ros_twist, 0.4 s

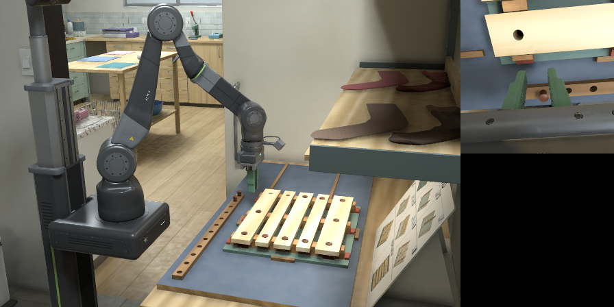R 455 117 78, 1 0 -100, -1 -100 0, 27. Base. Camera 858 -1387 685, -29 91 -30, 96 30 -2

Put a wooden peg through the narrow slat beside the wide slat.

twist: {linear: {x: -0.122, y: -0.013, z: -0.025}, angular: {x: 0.00, y: 0.00, z: 0.00}}
gripper: {position: 0.027}
cmd_vel: {linear: {x: 0.000, y: 0.000}, angular: {z: 0.000}}
